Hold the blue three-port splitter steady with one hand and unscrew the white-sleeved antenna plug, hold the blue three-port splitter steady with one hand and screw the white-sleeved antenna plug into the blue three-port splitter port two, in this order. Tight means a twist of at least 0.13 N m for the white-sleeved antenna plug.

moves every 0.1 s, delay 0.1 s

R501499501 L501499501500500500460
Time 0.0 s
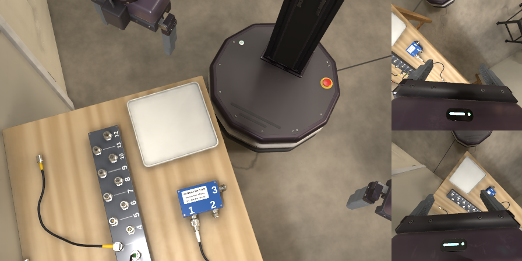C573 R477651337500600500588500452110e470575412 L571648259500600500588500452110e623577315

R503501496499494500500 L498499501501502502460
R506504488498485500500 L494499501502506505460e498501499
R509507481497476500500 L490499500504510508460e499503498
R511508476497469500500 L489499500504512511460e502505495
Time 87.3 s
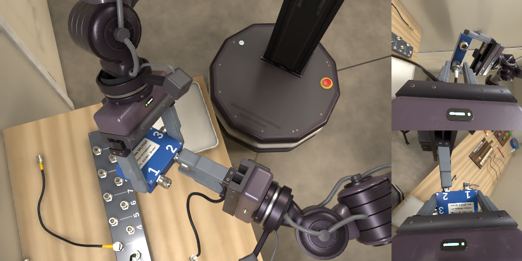C573 R488647280525578443453458422089e466586398 L495647282412508547495401509028e625635296

L501499502551495472500
L501499502551495473500e493510501
L500499502551495473500
L500499502550495472500
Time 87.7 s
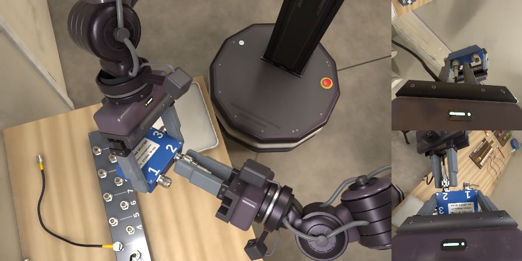C573 R488646280525578443453458422089e466586398 L495647282412508547460433438029e624641296

L501499502551496472500
L501499502551495473500
L500500501551495473500
L500499502551495472500
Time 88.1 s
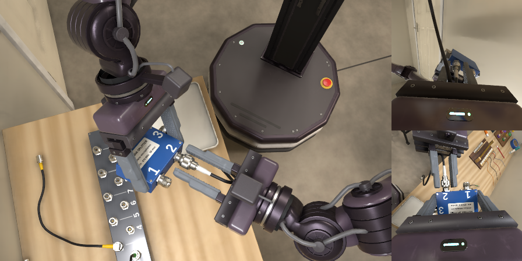C573 R488646280525578443454458422089e466586398 L495647282412508547454515412029e620647298

L501499502551495472500
L501498502550495473500
L501499502550496473500e486505503
L501499502551496473500
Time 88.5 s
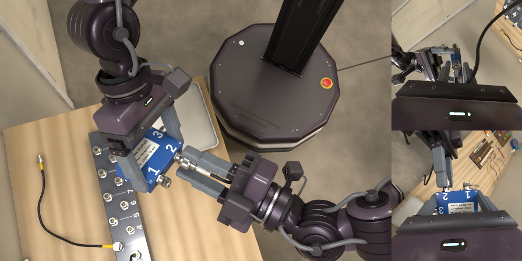C573 R488646280525578443453458422089e466586398 L495647282412508547487591460029e614653300

L500499502551495472500
L500499502551495472500
L501499502550495472500
L501499502547495474471
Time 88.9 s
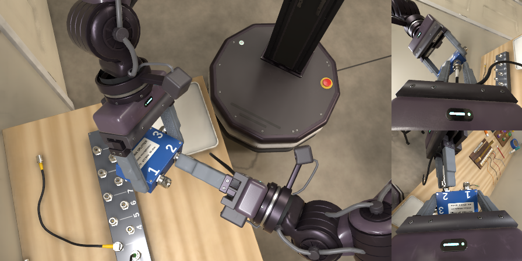C573 R488646280525578443453458422089e466586398 L495647282412508548523593527029e610655301

L501498502529497484500
L501499502510499495500
hold
L501499502500500500500
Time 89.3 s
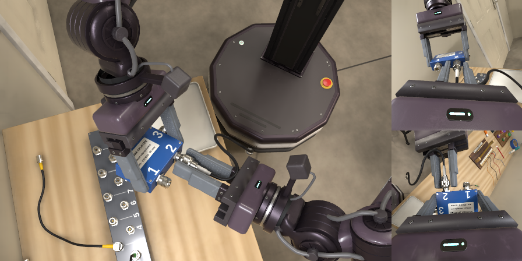C573 R488646280525578443453458422089e466586398 L495647282412509548541564565029e607657303

hold
L501499502496500502500
L501499502478502512500e505492496
L501499501459504522500
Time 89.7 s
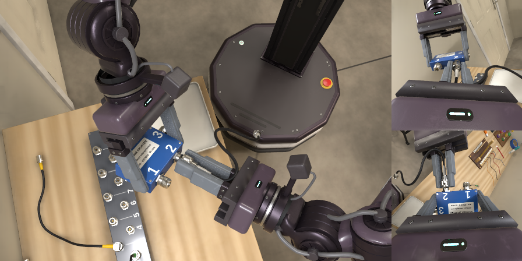C573 R488646280525578443453458422089e466586398 L495647282412508547539569560019e608657302

L501499501450505527500
L501499502449505527500
L501498501449504528500
L500499502449504528500
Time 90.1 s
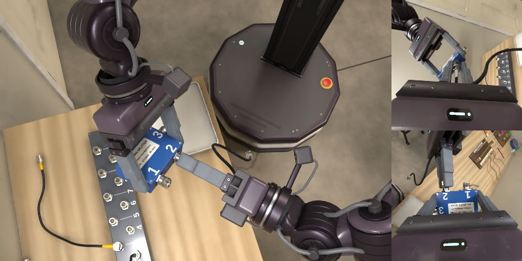C573 R488646280525578443453458422089e465586398 L495647282413509548510599501019e612654300

L500499501449505528500
L501499501449505527500e510485495
L501499501449504528500
L501499502449504528500
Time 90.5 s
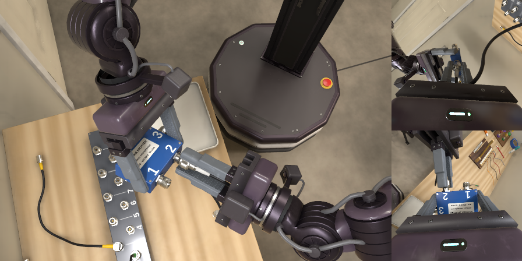C573 R488646280525578443453458422089e466586398 L495647282413509548466559427019e618648298

L501499501449504528500
L500499501449504528500
L500499501449504527500
L500499501449504527500
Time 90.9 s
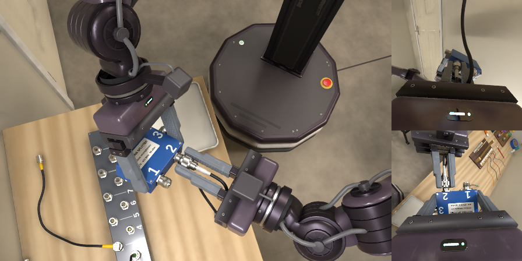C573 R488646280525578443454458422089e466586398 L495647282413508548452475416019e622644297

L500499501449504528500
L500499501449504528500
L501499501449504528500
L501499501449504528500e502484498
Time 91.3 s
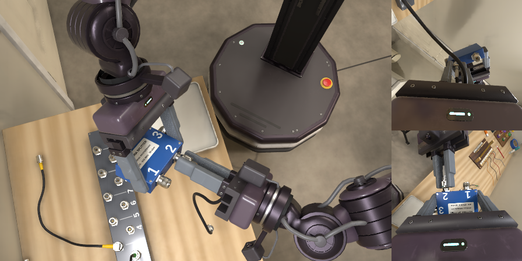C573 R488646280525578443454458422089e466586398 L495647282413509548469415459019e624640296

L500499501449504528500
L500499501449504528500
L500499501449505528500
L500499501453504526500
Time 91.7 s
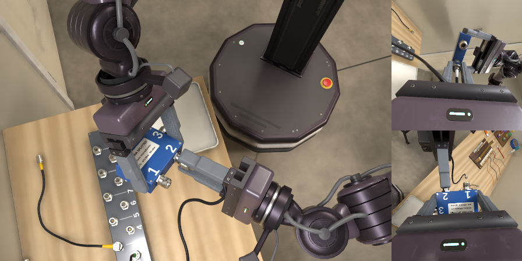C573 R488646280525578443454458422089e466586398 L495647282413509548509406534019e625633296

L500498501471502516500
L501498501490501506500
hold
L500499501
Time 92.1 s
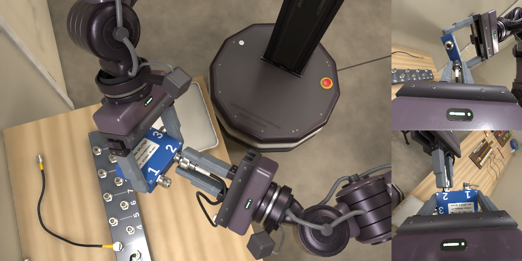C573 R488646280525578443453458422089e466586398 L495647282413509548532436570019e625630295

hold
L500499501500499500500
hold
L501499501500500500510
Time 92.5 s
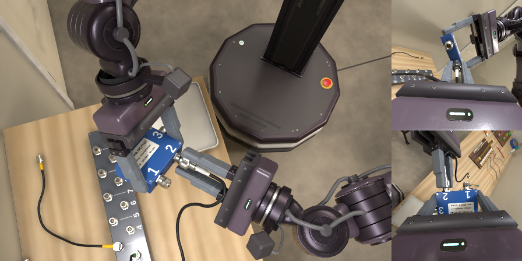C573 R488646280525578443453458422089e466586398 L495647282413509548532436570019e625630295

L501499501500500500509
hold
hold
L501499501501499500500
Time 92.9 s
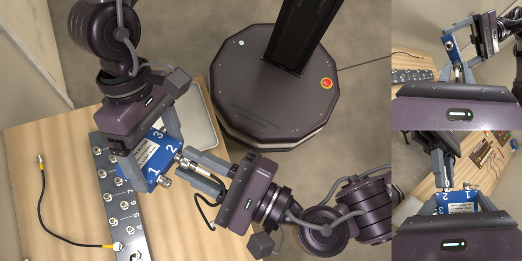C573 R488646279525578443453458422089e466586398 L495647282413509548532436570029e625630295

L501499501515498492500
L501499501536497480500
L501499501548496474500
L501499501550495472500
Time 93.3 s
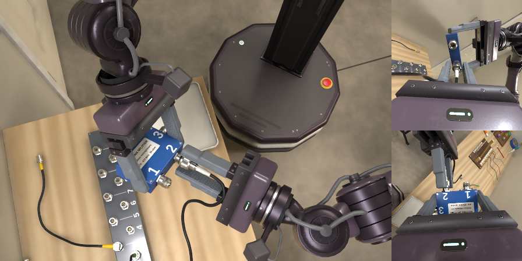C573 R488646280525578443453458422089e466586398 L495647282412508548520416551027e625632296

L501499501551495472500
L501499502551495472500
L500500502551495472500
L500499502550495472500
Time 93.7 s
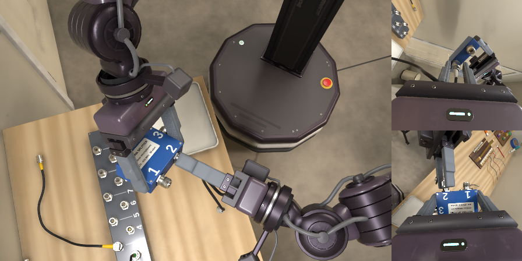C573 R488647280525578443453458422089e466586398 L495647282412508547478405476028e625638296

L501500502551496472500e490509501
L501499501551495473500
L501499502550495473500
L500499503550496473500
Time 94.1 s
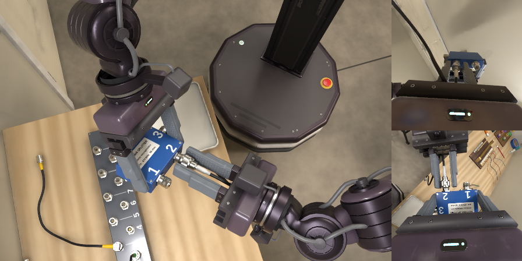C573 R488646280525578443454458422089e466586398 L495647282412509547453465419028e622644297

L500499502551495472500
L500499502551495472500
L501499502551495473500
L501499502551495473500e487506502
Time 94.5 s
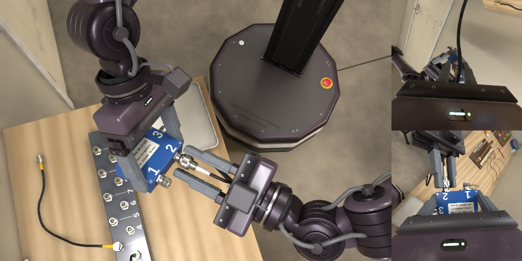C573 R488646280525578443453458422089e466586398 L495647282412508547466559427028e617651299

L501499502551495472500
L501498502551495472500
L500500502551496472500
L500499501551496473500
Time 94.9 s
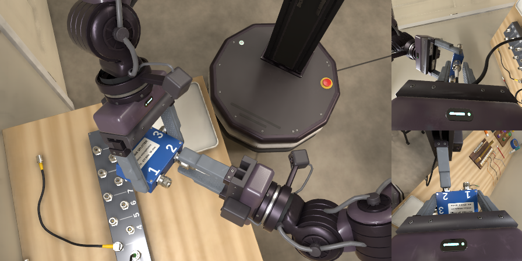C573 R488646280525578443454458422089e466586398 L495647282412509547500598482028e613653300

L501499502550495473500
L501499503550495473472
L501498502535496481500
L501499502514499492500
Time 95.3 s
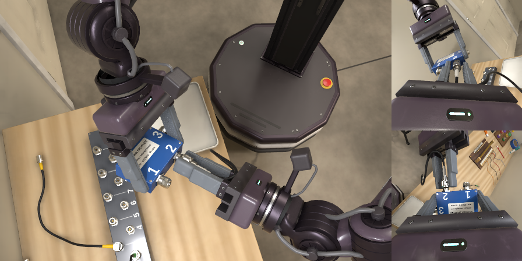C573 R488646280525578443453458422089e465586398 L495647282412508548537574556028e607657302

L501498502503500498500
hold
hold
L501499501499500501500
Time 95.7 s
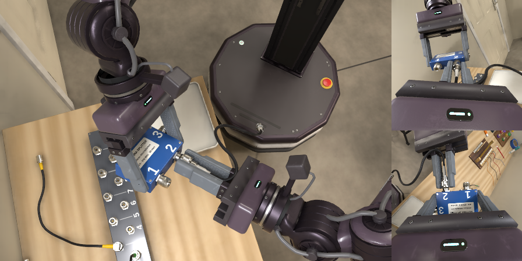C573 R488646280525578443453458422089e465586398 L495647282413508548542563565019e606657303

L501499501484501509500
L501499502463503520500e509492494
L501498502452504526500
L501498502449505527500
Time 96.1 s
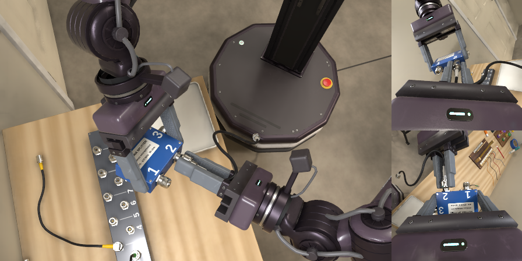C573 R488646280525578443454458422089e466586398 L495648282412508548528589536019e610655301

L500498501449505528500
L500499501449505528500
L501499502449504528500
L501499502449504528500
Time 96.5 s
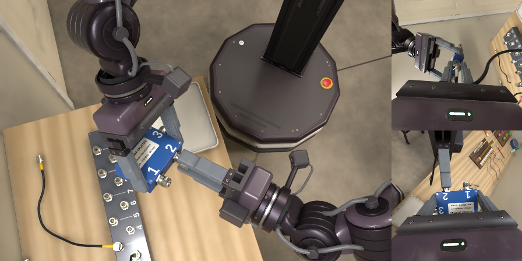C573 R488646280525578443454458422089e466586398 L495647282413508548492595469019e613652300

L501499502449504528500
L501499501449504528500e509487495
L500499501449505528500
L500499501449504528500
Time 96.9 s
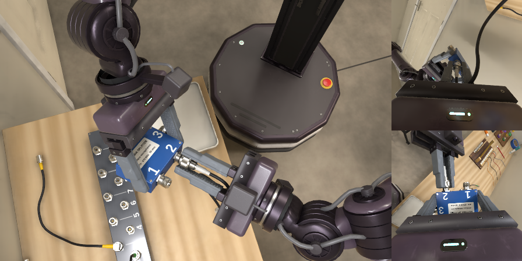C573 R488646280525578443454458422089e466586398 L495647283413508548458536417019e619648298

L500499501449504528500
L501499501449504528500
L501499501449504528500
L500499501449504528500
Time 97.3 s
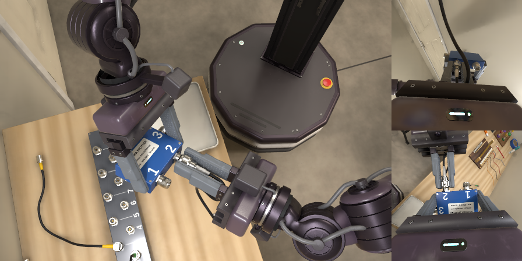C573 R488646280525578443454458422089e466586398 L495647283413508548457441432019e623641297

L500499501449504528500
L500499501449504528500
L500499501449504528500e500484498
L500499501448504529500
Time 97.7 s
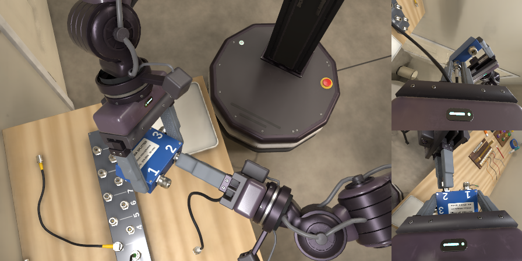C573 R488646279524578443454457422089e466586398 L495647282413509548484402489019e624637296

L501499502448505529500
L501499502449505527500
L500499501464504519500
L500499501484502509500
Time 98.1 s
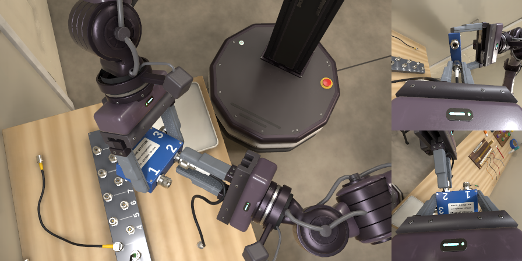C573 R488646280525578442453457422089e465586398 L495647282412509547525425561019e625631295

hold
hold
L501499502
hold
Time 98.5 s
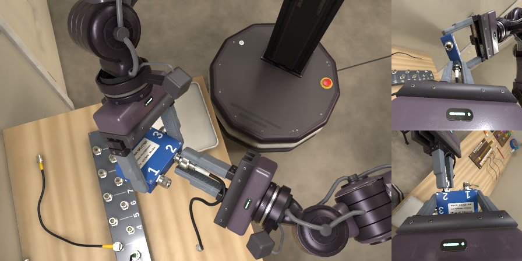C573 R488646280525578443453458422089e465586398 L495647282412508548532436570019e625630295

hold
hold
hold
L501499501500500500510
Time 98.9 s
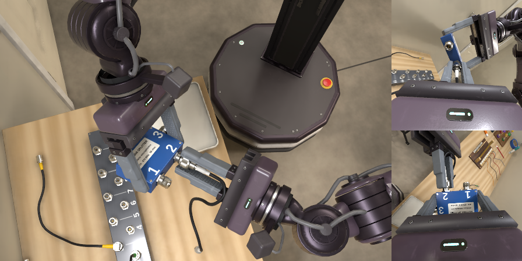C573 R488646280525578443453458422089e465586398 L495647282412508547532436570019e625630295

L501499501500500500509
hold
hold
hold
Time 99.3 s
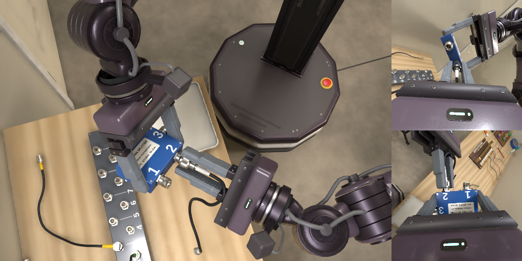C573 R488646280525578443453458422089e466586398 L495647282412508548532436570027e625630295

R501499502500499500500 L501499501
L501499501502500498500
L501499501519498489500
L500499501539496479500
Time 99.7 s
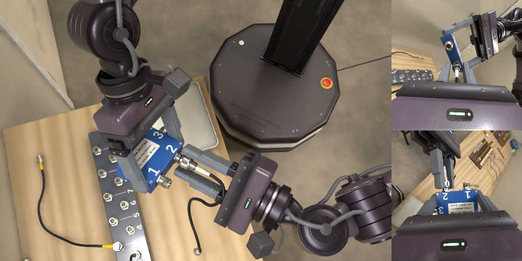C573 R488646279525578443453458422089e465586398 L495647282412509547529431567028e625631295

L501499501549495474500
L501499501551495472500
L501499501550496472500
L501499502550496472500
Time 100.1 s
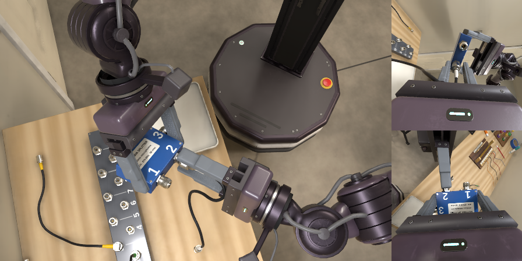C573 R488647280525578443453458422089e466586398 L495647282412508547497401511028e625636296

L501499502551495472500
L500499502551495473500
L500499502551495473500e491510501
L501499502548496474472
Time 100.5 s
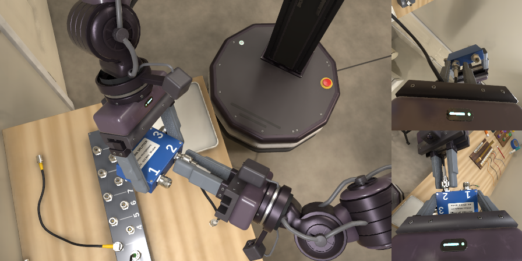C573 R488646280525578443454458422089e466586398 L495647282412508547461431439028e623642297

L501499502531498483500
L500499502511499494500
hold
hold
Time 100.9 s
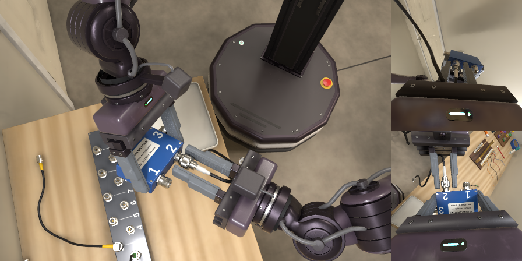C573 R488646280525578443454458422089e466586398 L495647282412508548452478415028e621644297

L501499501
L501499501497500501500
L501499501480502510500
L501499501460504522500
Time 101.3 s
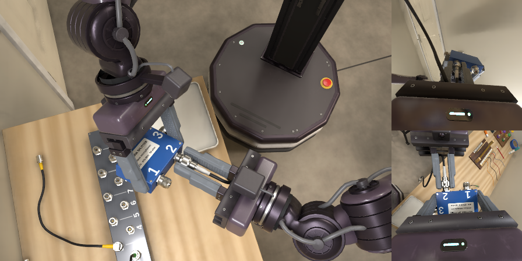C573 R488646279525578442454458422089e465586398 L495647282412509548452473417019e622643297

L501498502450505528500
L501499502448505528500
L501499502448505528500
L500499501449505529500
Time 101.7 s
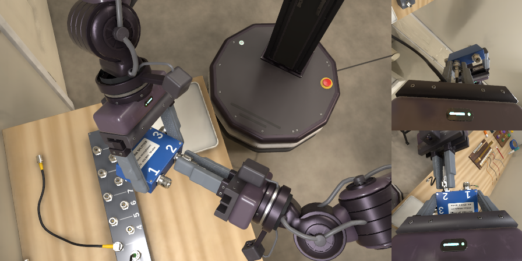C573 R488646280525578443454458422089e465586398 L495647283413509548468416457019e624639296

L500499502449505529500
L501499501450505528500
R501498502 L501498502457504524500
L501498501466503519500
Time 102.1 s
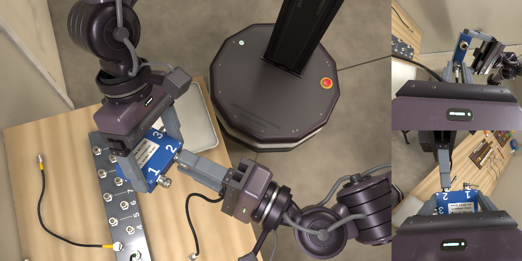C573 R488646280525578443454458422089e466586398 L495647282413509548508405531019e625634296

R501499502501500499500 L501499502475502513500
L501499501482502510500
L500499501487501507500
L500499501491501505500
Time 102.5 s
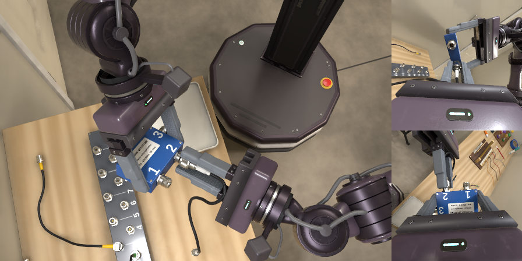C573 R488646280525578443453458422089e465586398 L495647283412508548528429564019e625631295

L501499502495501503500
hold
L501499502499500500500
hold
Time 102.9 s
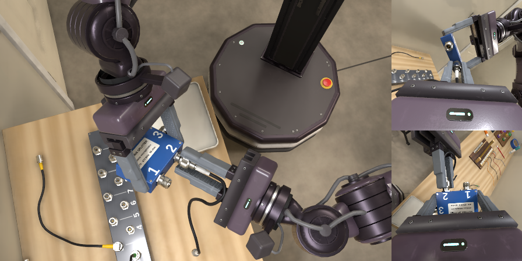C573 R488646280525578443453458422089e466586398 L495647282412508548532436570019e625631295

hold
hold
L501500501499500500513
hold
hold
